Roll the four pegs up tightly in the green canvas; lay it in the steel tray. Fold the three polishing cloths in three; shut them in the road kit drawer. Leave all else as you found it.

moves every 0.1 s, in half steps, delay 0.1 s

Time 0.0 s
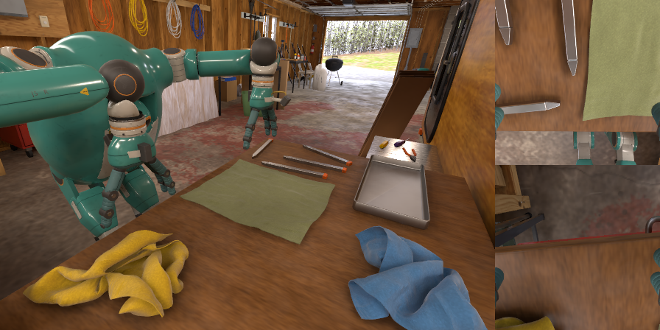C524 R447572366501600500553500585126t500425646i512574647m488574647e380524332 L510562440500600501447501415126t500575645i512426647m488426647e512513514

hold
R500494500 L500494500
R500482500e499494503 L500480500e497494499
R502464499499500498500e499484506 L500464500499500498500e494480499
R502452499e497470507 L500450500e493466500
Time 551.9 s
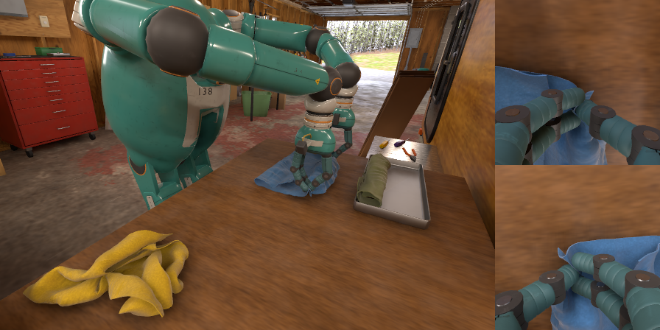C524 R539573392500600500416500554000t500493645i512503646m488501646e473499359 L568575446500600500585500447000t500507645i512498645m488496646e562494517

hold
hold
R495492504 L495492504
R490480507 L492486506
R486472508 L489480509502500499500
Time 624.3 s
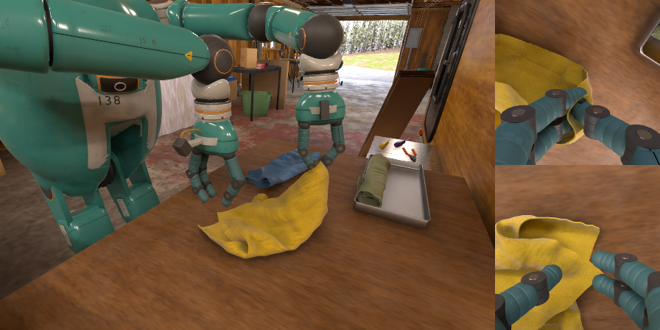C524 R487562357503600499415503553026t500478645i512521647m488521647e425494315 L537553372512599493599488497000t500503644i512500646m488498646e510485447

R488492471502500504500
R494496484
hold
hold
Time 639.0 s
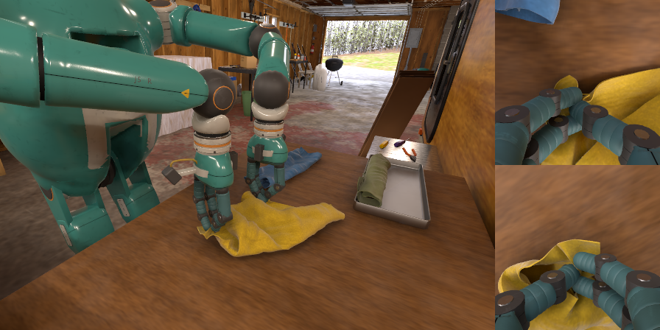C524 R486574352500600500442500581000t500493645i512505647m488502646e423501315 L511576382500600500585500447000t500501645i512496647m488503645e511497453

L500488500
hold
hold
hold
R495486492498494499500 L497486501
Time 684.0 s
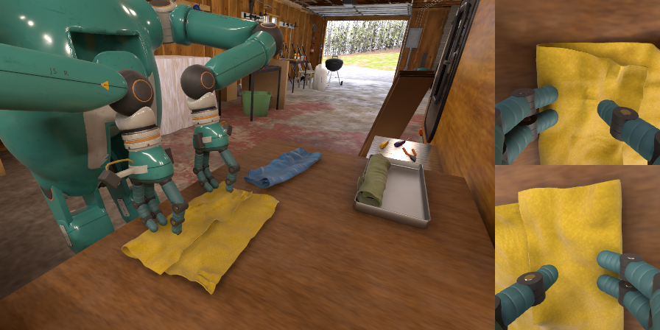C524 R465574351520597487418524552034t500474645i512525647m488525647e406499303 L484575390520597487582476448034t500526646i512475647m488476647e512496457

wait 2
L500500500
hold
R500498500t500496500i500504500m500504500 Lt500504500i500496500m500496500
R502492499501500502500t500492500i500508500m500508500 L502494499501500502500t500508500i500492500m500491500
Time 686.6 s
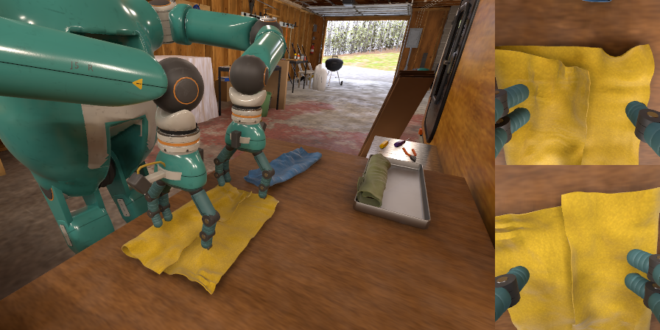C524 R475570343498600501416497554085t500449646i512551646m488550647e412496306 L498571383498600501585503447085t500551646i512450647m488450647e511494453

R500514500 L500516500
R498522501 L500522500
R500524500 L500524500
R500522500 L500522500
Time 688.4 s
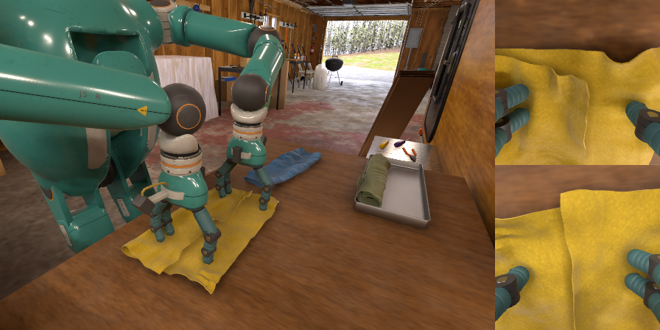C524 R475578342497600501416497554085t500449646i512551646m488550647e413501307 L499579383497600502584503447085t500551646i512450647m488450647e510498452

R500502500
hold
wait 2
L500502500
R500504500 L500504500
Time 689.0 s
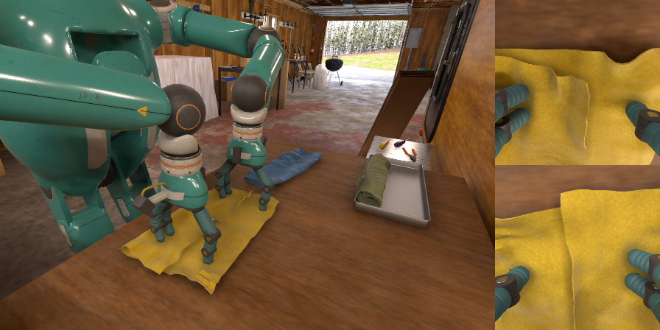C524 R475578342498600501416497554085t500449645i512551646m488550647e413501307 L499579383497600502584503447085t500551646i512450647m488450647e510499452

hold
R498502501t500498500i500501500m500501500 L500502500t500503500i500496500m500497500
L498504501t500504500
Rt500498500m500502500 L497502502t500506500i500495500m500495500
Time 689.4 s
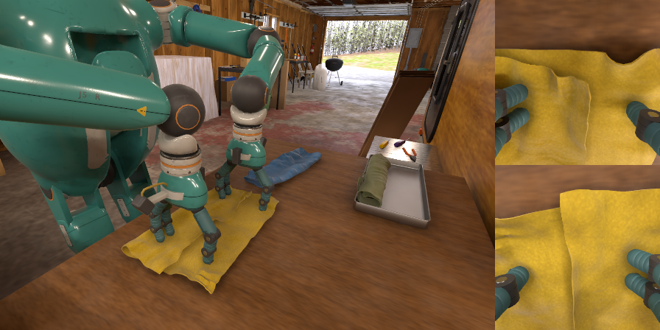C524 R475578343498600501416497554086t500448645i512551646m488550647e413501307 L499579383497600501584503447087t500553646i512448647m488448647e510499452

R500504500i500501500 L495502504t500506500
R498504501t500498500 L497502502t500507500i500496500m500495500
R497502500i500501500 L497502502t500506499
Rt500497500i500502500m500501500 L497504502t500507499i500496500m500496500
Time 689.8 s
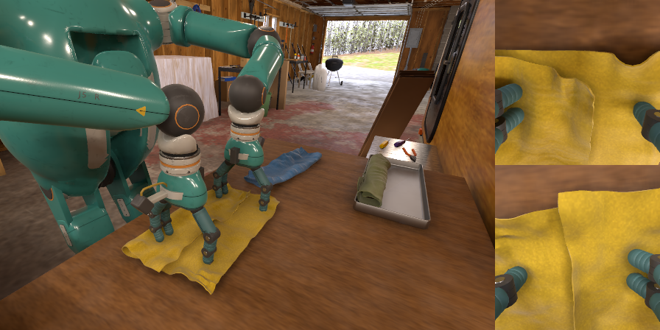C524 R475578343498600501416498554088t500447645i512551647m488552647e412501307 L498579383498600501584503446097t500558646i512444647m488444647e510499452

R500502500t500498500 L497502502
Rt500498500m500502500 L498502504t500506499i500495500m500496499
R500504500 L498502504t500506499
R500502500t500498500i500501500 L497502502t500507499i500495499m500495499
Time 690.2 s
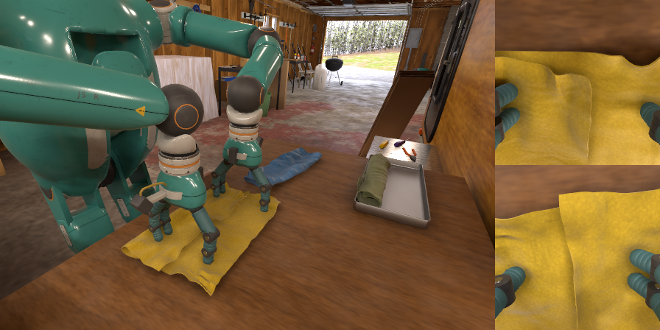C524 R474578343498600501416498554091t500445645i512553647m488553647e412501307 L497580384498600501584503447108t500565645i512440647m488440647e510499453

R498502501 L497502502
Rt500498500i500502500m500501500 L497502502t500506499i500496499m500496500
L497502502t500504500i500497500
R499504498t500498500m500502500 L497502502i500496500m500496500
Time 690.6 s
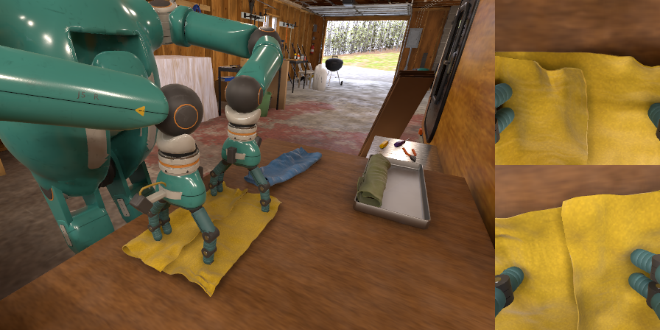C524 R474578343498600501416497554093t500443645i512554647m488554647e412501307 L496580384498600501584503447118t500571644i512436646m488436646e510499453

L496502501t500500501
R498502501i500501500 L496502501i500497500m500497500
L495502504t500498501
L497502502t500497502
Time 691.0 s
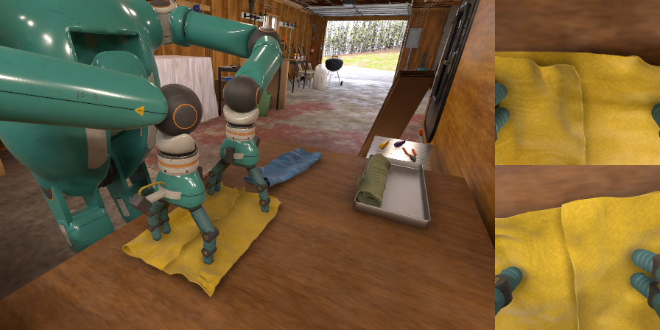C524 R474578343498600501416498554096t500442645i512555647m488555647e412501307 L495580385498600501585503447126t500574644i512432646m488431646e510499454

Rt500500501 Lt500496502
Lt500495502
Lt500495502
Rt500501500 Lt500495502
R499500498t500501500 L500500500i500503501m500503501
R499492498 L498492501t500491503i500506502m500506502
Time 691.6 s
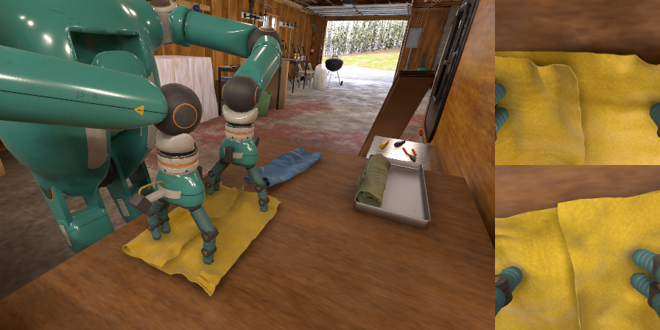C524 R474578343498600501416498554096t500442646i512555647m488555647e412501307 L495580385498600501585502447125t500573645i512431646m488431646e511499454

R502482499t500501500 L498484501t500487503i500510502m500510502
R502474499t500501500 L500476500500500500500t500488503i500509502m500509502
R500474500 L502472499t500504498i500496499m500496499
R500478500 L500476500
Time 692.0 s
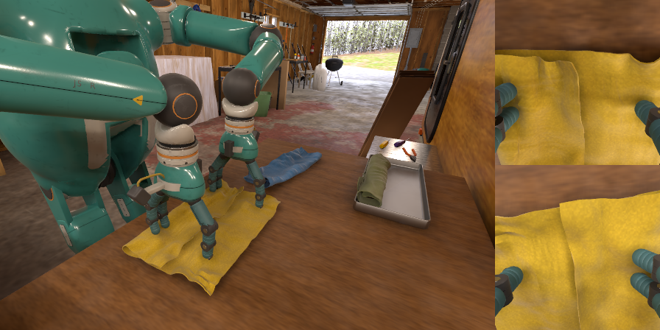C524 R474574343497600501416497554095t500443646i512555647m488555647e412499306 L495576385498600501584502446103t500560649i512440648m488440649e511497454

R502482499t500508500i500492500m500492500 L500482500t500500497i500504498m500504498
R502486499500500497500t500512500i500488500m500488500 L502486499t500489499i500509499m500509499
R503488498t500511500i500488500m500488500 L503488498t500486499i500510499m500510499
R504490495t500507500i500488500m500488500 L506488498t500490500i500511500m500511500
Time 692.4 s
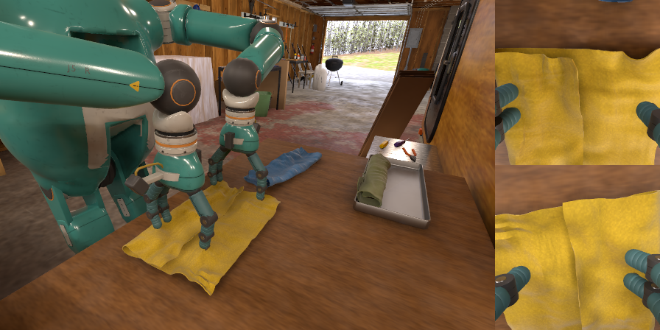C524 R474570343499600501416498554078t500452646i512547647m488547647e411497306 L495572385498600501585502447099t500559646i512442647m488442647e511495455

R504490492t500504500i500495500m500495500 L509488498499500498500t500495500i500512500m500512500
R507490492t500504500i500495500m500495500 L509490498t500497500i500512500m500512500
R508490491t500506500i500496500m500496500 L512490499t500496500i500512500m500512500
R507492490t500501500i500495500m500495500 L513492497t500493500i500505500m500505500
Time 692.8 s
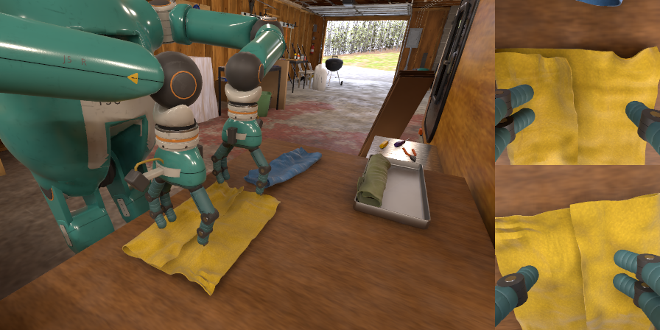C524 R475568341499600501416498554064t500458646i512539647m488539647e411496306 L497569385499600501584502447078t500551646i512456647m488456647e512493455

R509492488t500511498i500488498m500488498 L513492497t500491500i500504500m500504500
R509494488499500498500t500502500i500498500m500498500 L513492497t500491500i500502500m500502500
R509494488t500513498i500493499m500493499 L516492498t500497500i500507500m500507500
R510494487t500499501i500505501m500505501 L516494498t500498500i500501500m500501500
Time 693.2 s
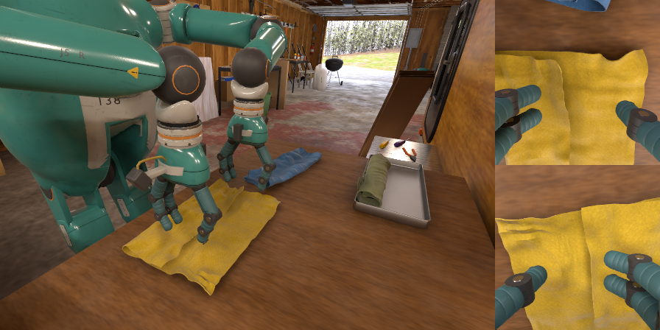C524 R477566339499600501416499554049t500465645i512531646m488531646e411495306 L500568384499600501585502447065t500543646i512461647m488461647e512492455

R510494487 L518494497t500493499i500505499m500505499
R511496489t500495501 L518494497499500498500t500498500i500498500m500498500
R510496487m500502500 L515496496i500498500m500498500
R510498487 L515496496
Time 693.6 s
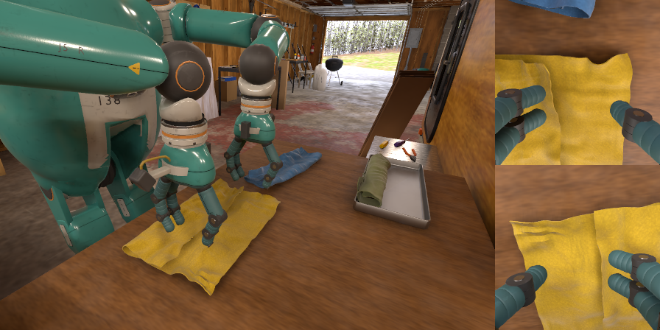C524 R479565336499600501416499554054t500464646i512535647m488535647e412494306 L504566383499600500584501446057t500538645i512464646m488464646e512491455

R510498487 L513498497
R510498490 L513498497
R508500491t500509500i500491500m500491500 L512500496t500491500i500508500m500509500
R508502491t500512500i500488500m500488500 L512500496t500488500i500512500m500512500
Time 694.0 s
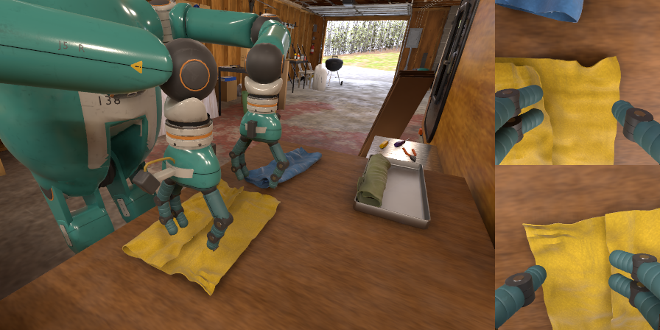C524 R481564334499600501416499554054t500464646i512535647m488535647e413494306 L507565383499600500585501447059t500539646i512462646m488462647e512491455

R511502491t500512500i500488500m500488500 L512502496t500488500i500512500m500512500
R513502490t500504499i500497499m500497499 L513502497t500489500i500512500m500511500
R510502490t500513496i500490497m500490497 L513504497t500492498i500505499m500506499
R510504490t500504499i500497499m500497499 L514504495t500497500i500502500m500503500
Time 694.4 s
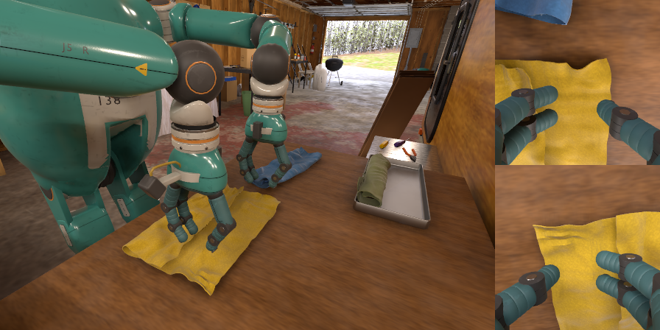C524 R483564332499600501416499554031t500476646i512524647m488524647e414494307 L509566382499600500585501447034t500526646i512475647m488475647e512491455

R510504490t500512496i500490498m500490498 L512504496t500494498i500504499m500505499
R510504490t500497502i500500502m500500502 L512504496t500485495i500512497m500511497
R510504493t500504500i500497500m500497500 L510504497t500498500i500501500m500501500
R510504493t500494503i500503502m500503502 L508504497t500494499i500505499m500506499
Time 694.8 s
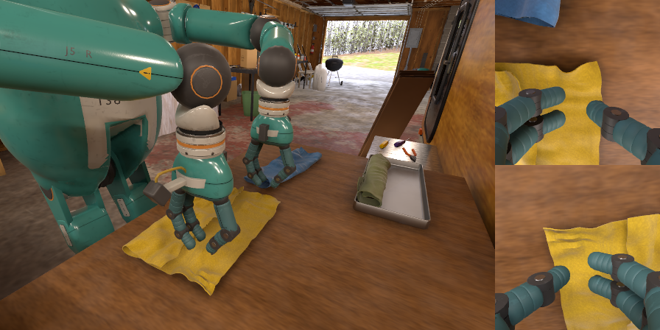C524 R486565329499600501416499554015t500485643i512517645m488517645e415495308 L512566381499600500585501447018t500516643i512481645m488482645e511492454

R508504494i500502501m500502501 L508504497t500508503i500496502m500496502
R505502496 L506502498
R502502496t500498500 L504502499
Rm500501500
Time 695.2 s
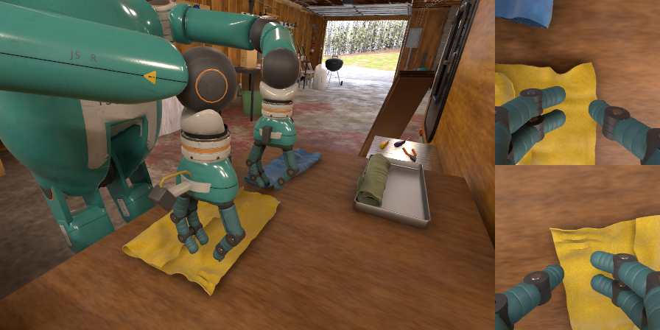C524 R487566328499600501416499554023t500479646i512519647m488519647e416496309 L514567381499600500584501446021t500519645i512481646m488482646e511493453

L500500500
Lm500499500
hold
R500504503 L500502500
R498510504497498500500 L497510500
R498516507 L494518502502500499500
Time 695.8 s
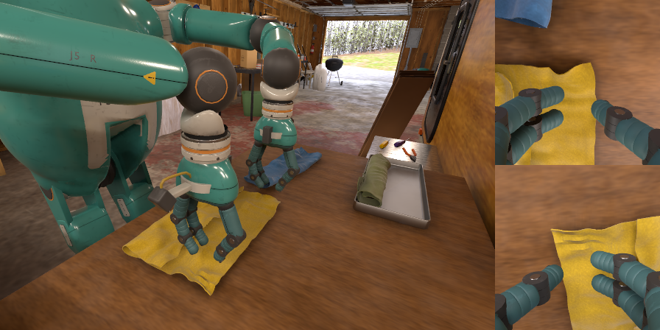C524 R487566328499600501416499554024t500479645i512519647m488520647e416496309 L514567380499600500584501447023t500521645i512480647m488480647e511493453

R498520507 L492520503
R498522507 L494522502499500498500
R499524506499500498500 L496524501
R500524503 L497526500
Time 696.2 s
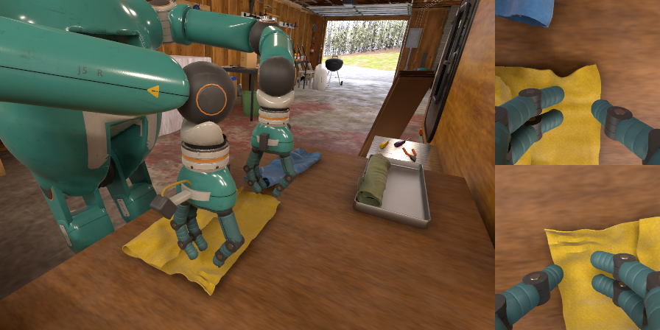C524 R487570329499600500415500553024t500479645i512519647m488520647e416498309 L513571381500600500585500447024t500521645i512480647m488480647e511495453

R500524500 L500526500
R500524500e504506502 L500524500
R500520500 L500518500
R500512500 L500512500
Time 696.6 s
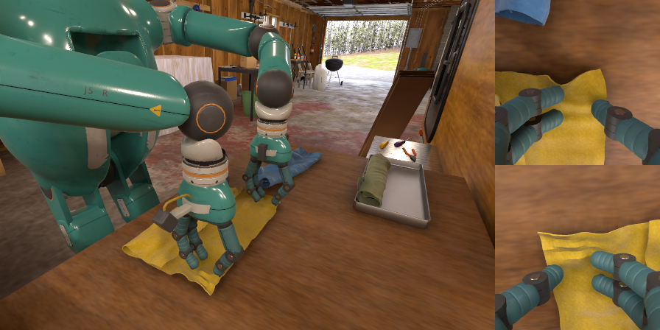C524 R487576330500600499415500553024t500479645i512519647m488520647e417500310 L512577381500600500584500447024t500521645i512480647m488480647e510498452

L500504500
R500502500
hold
hold
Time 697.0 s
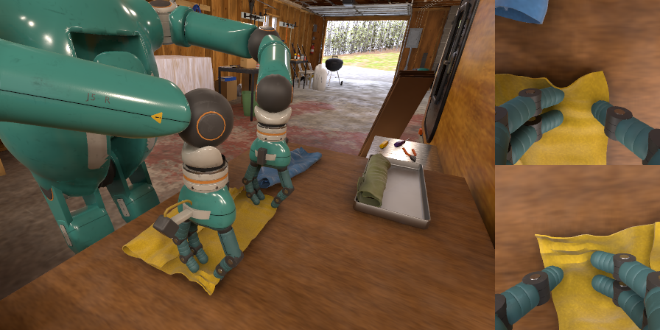C524 R487577330500600499415501553024t500479645i512519647m488520647e417501310 L512579381500600500585500447024t500521645i512480647m488480647e510499452

R500502500 L500502500
R500504500 L500504500
R500506500 L500506500
R500508500 L500508500
R500510500 L500508500
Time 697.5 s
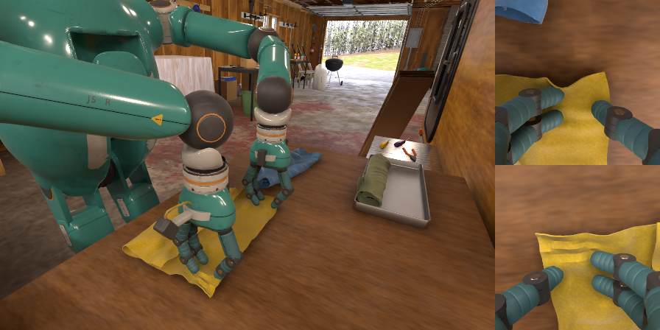C524 R487578330500600499415501553024t500479645i512519647m488520647e417501310 L512579381500600500585500447024t500521645i512480647m488480647e510499452

Ri500501500 L500510500
Rt500504500i500495500m500495500 Lt500495500i500504500m500505500
R500508500 L502508499
Rt500504500
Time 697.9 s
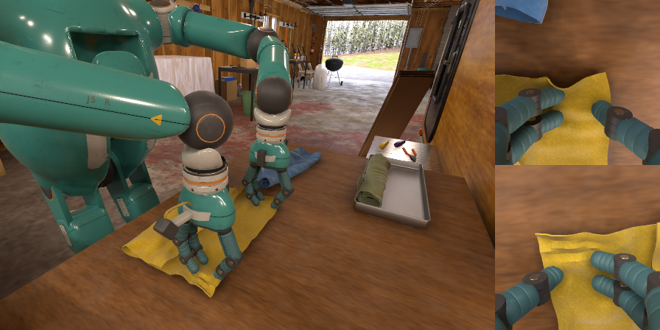C524 R487578330500600499415501553023t500480645i512519646m488519646e417501310 L512579381500600500585500447022t500520645i512481646m488481646e510499452

Rt500504500i500495500m500496500 L501506502t500496500i500504500m500504500
R499506498t500504500m500496500 Lt500496500m500504500
Rt500504500i500496500m500496500 Lt500496500i500504500m500504500
Rt500504500i500496500m500496500 L500504500t500496500m500504500
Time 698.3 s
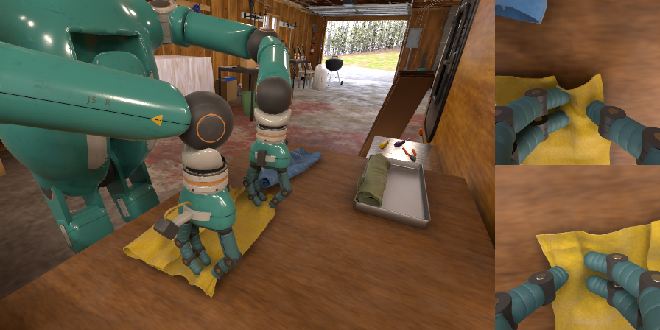C524 R487578330500600499415501553012t500485645i512513646m488514646e417501310 L512580381500600500585500447011t500515645i512486646m488486646e510499452

Ri500496501m500496501 Lt500496501i500503501m500504501
Rt500503501i500496501m500496501 Lt500496501i500503501m500504501
Rt500503500i500496500m500496500 Lt500496500i500504500m500505500
Rt500504500i500495500m500495500 Lt500495500i500505500m500506500
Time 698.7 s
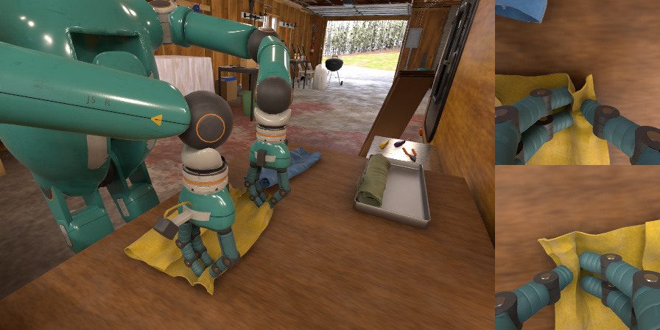C524 R487578330500600499415501553003t500489645i512508647m488509647e417501310 L512579381500600500585500447004t500510646i512489647m488490647e510499452

Rt500504500i500495500m500495500 L501508502t500494500i500505500m500506500
Rt500504500i500495500m500495500 Lt500495500i500505500m500506500
Rt500505500i500495500m500495500 L501508502t500500499i500506500m500502499
Rt500506497i500494497m500495497 L501508502i500507499
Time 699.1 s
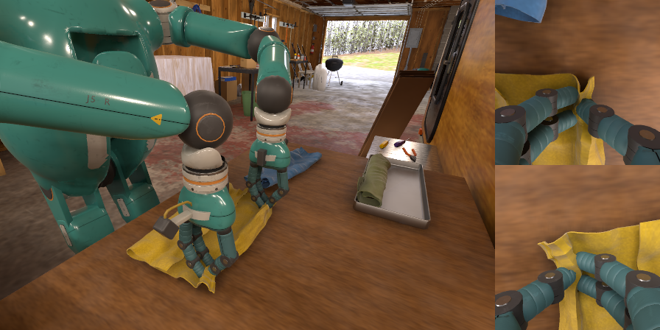C524 R487578330500600499415501553000t500491646i512505647m488505647e417501310 L512579381500600500585499447000t500507647i512493647m488493648e510499452

Rt500518491i500485493m500486493 Lt500491496i500506497m500508496
Rt500528483i500477487m500478487 Lt500479490i500512493m500516493
Rt500529482i500476487m500476487 Lt500470483i500520488m500523488
L501506502t500469481i500523487m500525487
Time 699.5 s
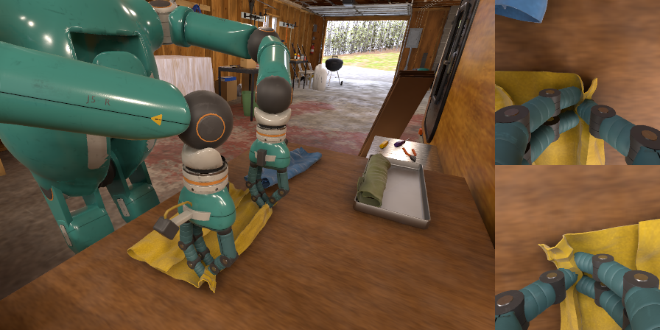C524 R487578330500600499415501553000t500492645i512503647m488504647e417501310 L512579381500600500585500447000t500508646i512495647m488495647e510499452

Ri500477487 Lm500525486
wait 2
R497500500 L500498503
R496494501 L498492504
R496484501 L497484502
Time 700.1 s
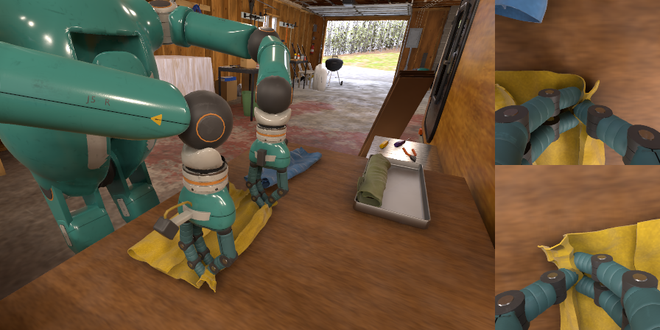C524 R487578330500600499415501553000t500493645i512502647m488504647e417501310 L512579381500600500584500447000t500505645i512495647m488495647e510499452

R496478501 L497480502
R494482502 L495482504
R495488504 L495488504
R498494501
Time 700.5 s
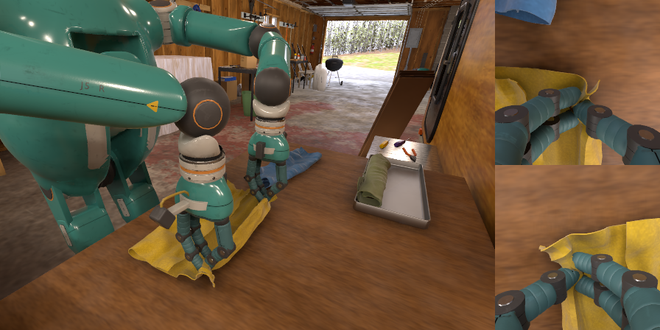C524 R486574330500600499415501553000t500493645i512502647m488504647e416499309 L511575381500600500585500447000t500505645i512495647m488495647e511497453

hold
hold
hold
R494494502 L494492505499500498500
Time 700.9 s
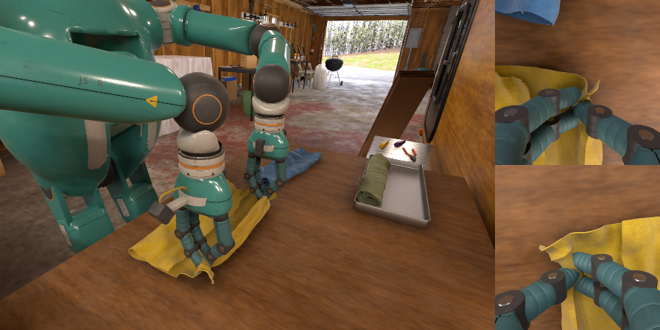C524 R486573331500600499415501553000t500493645i512502647m488504647e416499309 L511574382500600500585500447000t500505645i512495647m488495647e511496453

R488484507499502496500 L486484508499500496500
R483476511498502494500 L483478511498500494500
R478476514496502495500 L479478511496500495500
R478478514496500495500 L479478511496500495500
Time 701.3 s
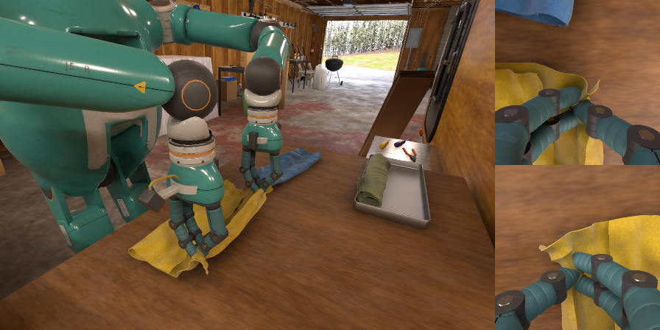C524 R483569332503600498416504554000t500493645i512502647m488504647e413497307 L508570383504600498584496447000t500505645i512495647m488495647e512494455

R480480513498500494500 L479480511496500495500
R479480511498500494500 L480482513497500492500
R477484513495500494500 L480484513497500492500
R475490514495500494500 L477492513495500494500
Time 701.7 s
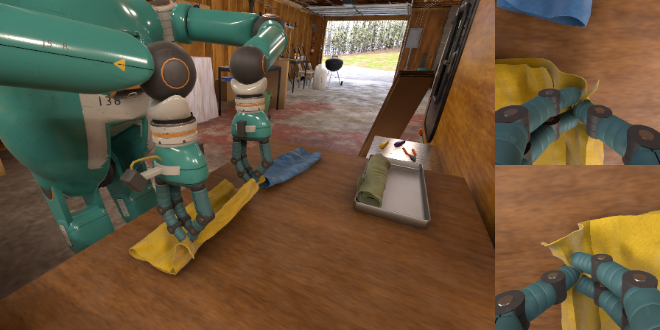C524 R479565335507600496416509554000t500493645i512502647m488504647e409494304 L504566385508600496584491447000t500505645i512495647m488495647e513491459

R474500515495500494500 L475500514495500494500
R472506516497500492500 L475508514495500494500
R472510516497500492500 L477512515495500494500
R475516514495500494500 L478516514497500492500
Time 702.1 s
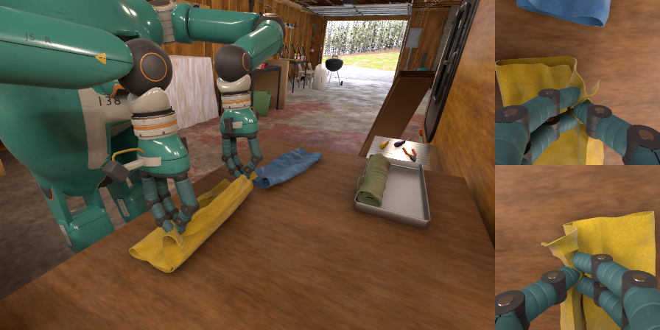C524 R473564338514599492417516553000t500493645i512502647m488504647e404493302 L498566389514599491583484447000t500505645i512495647m488495647e514490462

R479522511496500495500 L481520512498500494500
R482526509496500495500 L483526508496500495500
R486530508496500495500 L488530507496500495500
R488530507498500497500 L489528506498500497500
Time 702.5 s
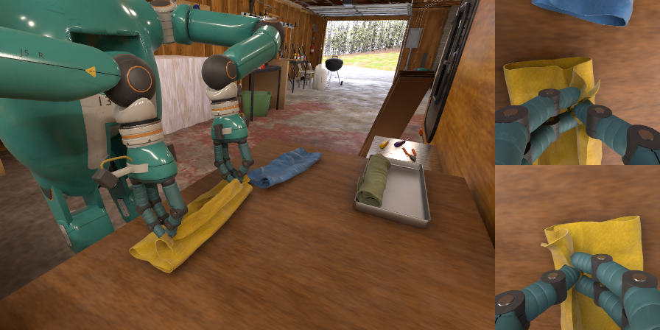C524 R469568341518598489417521552000t500494645i512502647m488504647e402495301 L495570391518598489583479448000t500505645i512495647m488495647e514493463

R491524504498500497500e498508501 L492522503498500497500
R495514504 L496512501
L498504501
hold
